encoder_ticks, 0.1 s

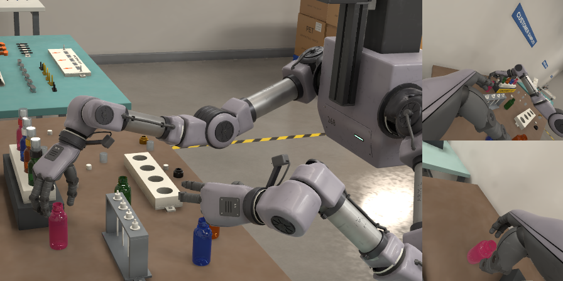R joints 65 -11 43 9 -74 -21, 753 -105 106, 0 0 -100, 86 50 0, 57, tips 15 11 125, 24 83 125, 5 83 125, -11 40 66, -27 38 59. L joints 25 42 115 100 -71 45, 501 203 250, -26 -90 -34, -96 27 0, 96, tips 15 12 123, 26 -105 124, 5 -106 125, -11 -40 66, -27 -38 60. Torso joints 388. Base. Camera 968 1281 787, -36 -86 -35, -93 37 5
2788,1924,2540,2147,1203,1804,57,15,11,125,24,83,125,5,83,125,-11,40,66,-27,38,59,2335,2527,3360,3190,1239,2555,96,15,12,123,26,-105,124,5,-106,125,-11,-40,66,-27,-38,60,388,0,0,2048

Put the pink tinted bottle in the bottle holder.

2771,1925,2531,2147,1230,1797,54,15,14,125,24,81,125,5,81,125,-11,40,66,-27,38,60,2335,2526,3360,3190,1239,2555,96,15,12,123,26,-105,124,5,-106,125,-11,-40,66,-27,-38,60,388,0,0,2048
